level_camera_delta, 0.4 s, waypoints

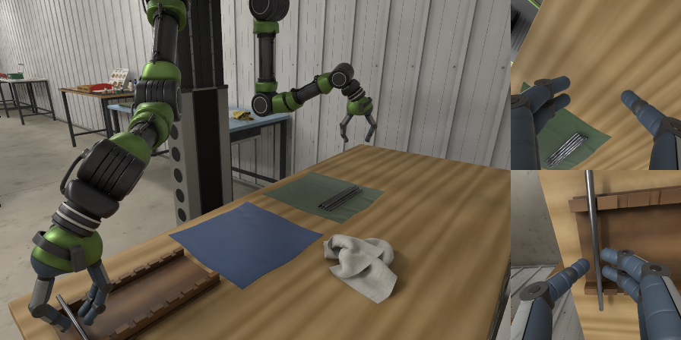R -282 377 390, -7 99 -8, 69 10 72, 13, tips 0 -16 146, 12 15 147, -12 14 147. L 375 296 1166, 0 100 0, 99 0 -15, 60, tips 0 39 146, 12 -38 147, -12 -38 147. Base. Camera 1279, 0 34 94, 100 1 0

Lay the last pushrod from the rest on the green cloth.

R501513500500500500499t500500500i500500499m500500500 L500500500t500500500i500500500m500500500 B500500500
